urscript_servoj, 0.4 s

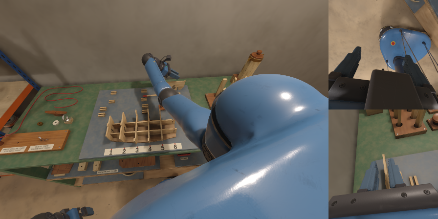R joints 16 55 44 -56 -109 -88, 591 -547 1030, -45 -69 -57, -84 55 0, 25. L joints 19 -22 137 0 -115 -19, 271 281 851, 0 0 -100, 0 -100 0, 94. Torso joints 660. Base. Head -38 53. Camera 89 -46 1578, 47 -37 -80, -62 -79 0
servoj([0.2825, 0.9516, 0.7763, -0.9854, -1.9029, -1.5371]) # right
rq_move(188) # right
servoj([0.3297, -0.3865, 2.3902, 0.0004, -2.0020, -0.3289]) # left
rq_move(0) # left
set_torso([0.660])
set_base([0.000, 0.000, 0.0000])
set_head([-0.6634, 0.9240])

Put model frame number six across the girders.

servoj([0.3061, 0.9262, 0.7841, -0.9810, -1.8747, -1.5360]) # right
servoj([0.3283, -0.3881, 2.3897, 0.0001, -2.0004, -0.3275]) # left
set_base([0.000, 0.000, -0.0002])
